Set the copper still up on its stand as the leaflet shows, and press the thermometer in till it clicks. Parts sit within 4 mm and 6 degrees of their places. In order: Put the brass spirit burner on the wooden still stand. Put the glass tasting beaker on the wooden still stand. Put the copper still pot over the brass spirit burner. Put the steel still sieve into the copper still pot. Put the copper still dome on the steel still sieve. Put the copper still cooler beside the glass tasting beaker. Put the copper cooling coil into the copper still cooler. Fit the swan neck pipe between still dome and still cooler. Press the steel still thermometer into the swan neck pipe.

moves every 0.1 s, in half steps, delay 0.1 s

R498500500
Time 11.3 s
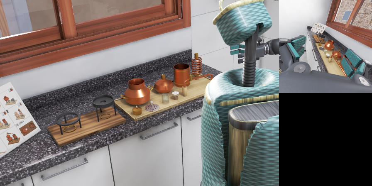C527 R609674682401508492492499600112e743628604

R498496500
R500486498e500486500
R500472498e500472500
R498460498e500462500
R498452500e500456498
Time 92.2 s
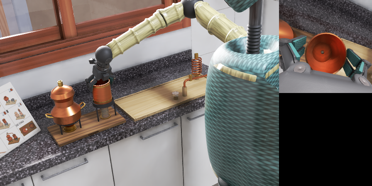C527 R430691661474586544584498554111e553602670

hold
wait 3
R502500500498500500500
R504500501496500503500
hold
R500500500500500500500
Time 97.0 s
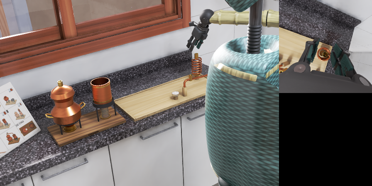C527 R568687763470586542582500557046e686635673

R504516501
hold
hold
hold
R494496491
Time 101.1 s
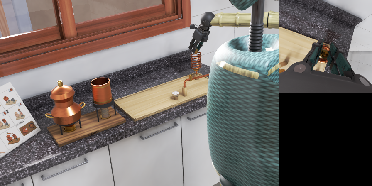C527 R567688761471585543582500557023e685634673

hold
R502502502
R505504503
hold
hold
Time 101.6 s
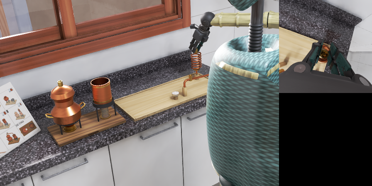C527 R567689762471585543582500557023e685635673

R500498498
R494490493
R485478487
R466464474
R445454460
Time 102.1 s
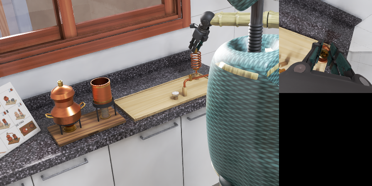C527 R565686761471586543582500557023e684633674

R428448447e472476514
R418444439e463474518
R415444436
R413446436
R416448438
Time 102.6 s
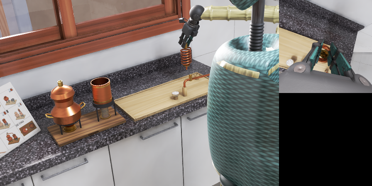C527 R546672747471585543583500556023e672622679

R416450438498498500500
R418452439
R418450441
R421452443
R426454446
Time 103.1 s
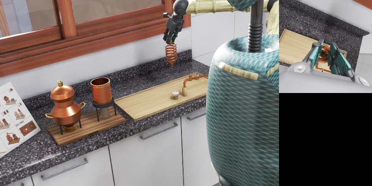C527 R522658729471586542582500557023e655608682

R428456449
R429456451e433458504
R424454446e429460502
R416450438
R413450432
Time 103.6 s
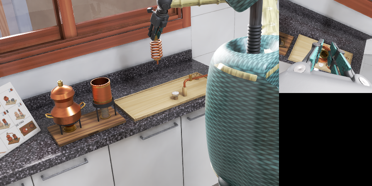C527 R502645715471586542582500557023e636595683

R413452432
R415454436
R421458443
R421462443
R416462438
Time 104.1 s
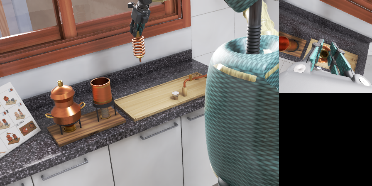C527 R479634698471586542582500557023e613583678

R411464433e412474479
R413470432500500502500e414478477
R413480436
R414484438
R415494436
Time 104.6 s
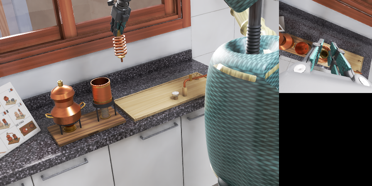C527 R455626680471586542582500557023e588575671

R418506437500500500500
R429522445
R440534455
R452546467
R463560471
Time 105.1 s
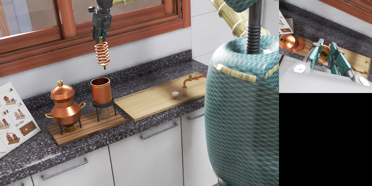C527 R435631666471586542583500557023e568576664

R473574479
R485580487
R494586491498498500500e483538516
R499584496e487540517
R500582500
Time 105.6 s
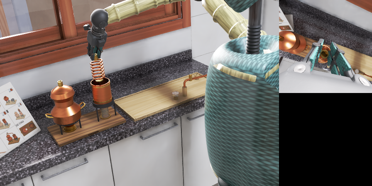C527 R429653662470586542582501557023e561584666

R502576498
R502554498
R502534498
R502514498
hold
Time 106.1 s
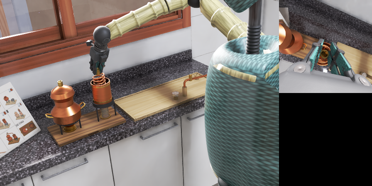C527 R429669662470586541582501557023e559590667

hold
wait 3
R500496500
hold
R502496500
hold
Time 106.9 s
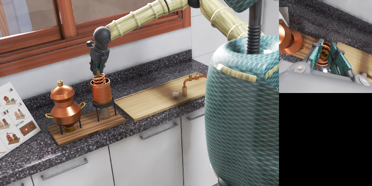C527 R429669662470586541582501557023e559590667

hold
hold
R500502498
R500504498
R502506500500500502500
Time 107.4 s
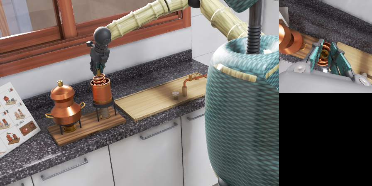C527 R429670662470586541582501557023e559590667

R502508500
R502510500
R500508498
R500508498
R500508498
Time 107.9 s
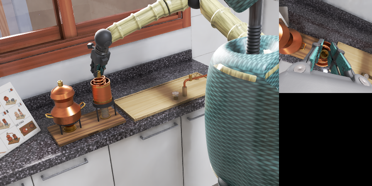C527 R430672662470586542582501557023e559591668

R502508498498500500500
R502510500
R500510500
R500508498
R500508498
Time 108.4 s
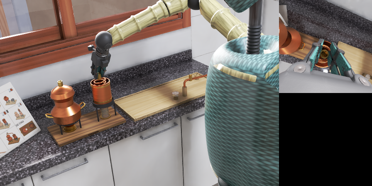C527 R430675662470586541582502557023e559592668

R500508498
R500508498
R500506498
R502506498
R502504498
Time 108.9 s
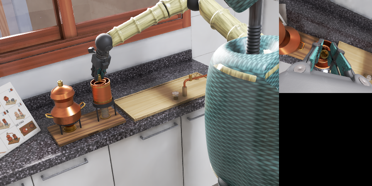C527 R430678662470586541582502557023e558593669

R500502498
hold
hold
R500498498500500500514
hold
hold
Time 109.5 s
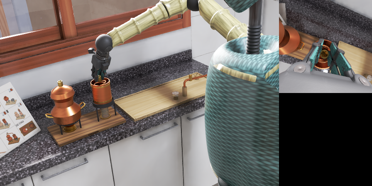C527 R430678662470586541582501557028e558593668

hold
hold
hold
R500488498
R500472498
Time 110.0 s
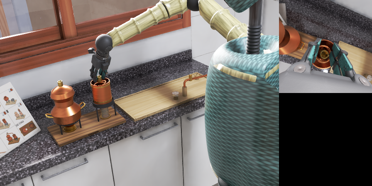C527 R430677662470586541582502557037e558593668

R500454500
R504446501
R518454507
R537468513502496498500
R564486524503488495500
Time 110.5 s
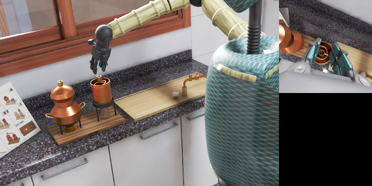C527 R434666663470586541581501558037e564587669

R586500531506480491506
R597510537508476488500
R601516536508474488500e597510537
R599518537508474488500e601514534
R599522537507474486500e598514529
